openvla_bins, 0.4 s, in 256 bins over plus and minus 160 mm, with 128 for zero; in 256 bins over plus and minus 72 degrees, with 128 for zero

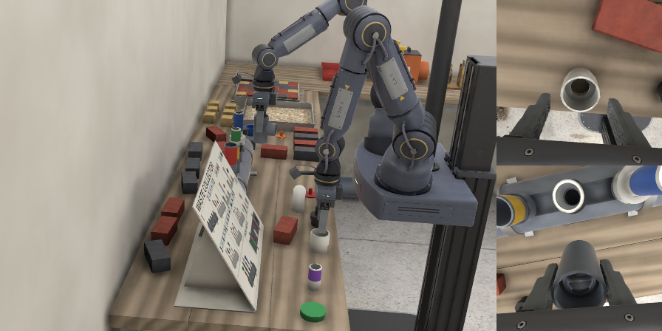R 40 -127 1947, -5 92 38, 18 -37 91, 47. L 201 155 1663, -5 92 39, 8 -38 92, 65. Base. Camera 859, 5 -92 -38

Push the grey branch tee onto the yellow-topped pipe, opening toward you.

77 116 70 128 120 124 86 128 128 128 128 128 128 150 128 128 128
